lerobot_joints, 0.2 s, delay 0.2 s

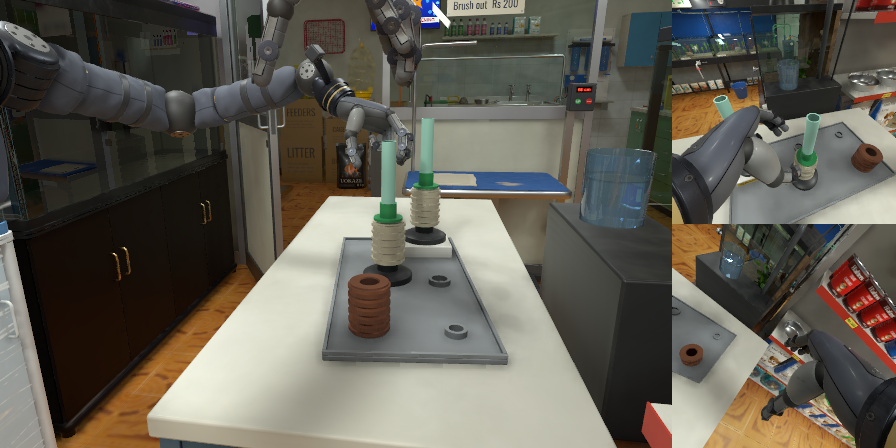R joints 97 27 -69 94 -116 98 -119, 587 -83 343, 0 0 -100, 100 0 0, 96, tips 15 -12 123, 21 106 124, 4 106 125, -13 107 122, -28 104 102. L joints 49 63 -37 87 93 -52 19, 623 335 205, 10 -58 -81, -99 0 -13, 59, tips 16 -10 124, 24 -84 125, 7 -84 125, -10 -40 65, -21 -39 58. Torso joints 714. Camera 630 -510 337, -9 95 -28, 100 9 -2
{"right_j1.pos": 97.5, "right_j2.pos": 27.0, "right_j3.pos": -69.0, "right_j4.pos": 94.2, "right_j5.pos": -115.7, "right_j6.pos": 97.8, "right_j7.pos": -119.5, "right_grip.pos": 100, "right_thumb_x.pos": 14.9, "right_thumb_y.pos": -12.0, "right_thumb_z.pos": 123.1, "right_index_x.pos": 21.1, "right_index_y.pos": 105.6, "right_index_z.pos": 124.2, "right_middle_x.pos": 3.9, "right_middle_y.pos": 106.3, "right_middle_z.pos": 125.3, "right_ring_x.pos": -12.5, "right_ring_y.pos": 106.7, "right_ring_z.pos": 121.6, "right_little_x.pos": -28.2, "right_little_y.pos": 104.4, "right_little_z.pos": 102.2, "left_j1.pos": 49.4, "left_j2.pos": 63.1, "left_j3.pos": -37.2, "left_j4.pos": 87.2, "left_j5.pos": 93.1, "left_j6.pos": -52.2, "left_j7.pos": 19.0, "left_grip.pos": 61, "left_thumb_x.pos": 15.9, "left_thumb_y.pos": -10.0, "left_thumb_z.pos": 123.9, "left_index_x.pos": 23.9, "left_index_y.pos": -83.5, "left_index_z.pos": 125.1, "left_middle_x.pos": 6.6, "left_middle_y.pos": -83.5, "left_middle_z.pos": 125.1, "left_ring_x.pos": -9.6, "left_ring_y.pos": -40.0, "left_ring_z.pos": 64.9, "left_little_x.pos": -21.4, "left_little_y.pos": -39.1, "left_little_z.pos": 58.4, "t1.pos": 714.4}

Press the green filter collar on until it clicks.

{"right_j1.pos": 97.4, "right_j2.pos": 27.0, "right_j3.pos": -69.0, "right_j4.pos": 94.2, "right_j5.pos": -115.8, "right_j6.pos": 97.8, "right_j7.pos": -119.5, "right_grip.pos": 100, "right_thumb_x.pos": 14.9, "right_thumb_y.pos": -12.0, "right_thumb_z.pos": 123.1, "right_index_x.pos": 21.1, "right_index_y.pos": 105.6, "right_index_z.pos": 124.2, "right_middle_x.pos": 3.9, "right_middle_y.pos": 106.3, "right_middle_z.pos": 125.3, "right_ring_x.pos": -12.6, "right_ring_y.pos": 106.7, "right_ring_z.pos": 121.6, "right_little_x.pos": -28.2, "right_little_y.pos": 104.3, "right_little_z.pos": 102.2, "left_j1.pos": 50.7, "left_j2.pos": 65.5, "left_j3.pos": -35.6, "left_j4.pos": 88.9, "left_j5.pos": 94.8, "left_j6.pos": -55.1, "left_j7.pos": 20.1, "left_grip.pos": 62, "left_thumb_x.pos": 15.1, "left_thumb_y.pos": -9.5, "left_thumb_z.pos": 123.9, "left_index_x.pos": 23.8, "left_index_y.pos": -83.7, "left_index_z.pos": 125.1, "left_middle_x.pos": 6.1, "left_middle_y.pos": -84.2, "left_middle_z.pos": 125.4, "left_ring_x.pos": -9.6, "left_ring_y.pos": -40.1, "left_ring_z.pos": 66.0, "left_little_x.pos": -21.3, "left_little_y.pos": -39.0, "left_little_z.pos": 59.5, "t1.pos": 714.4}
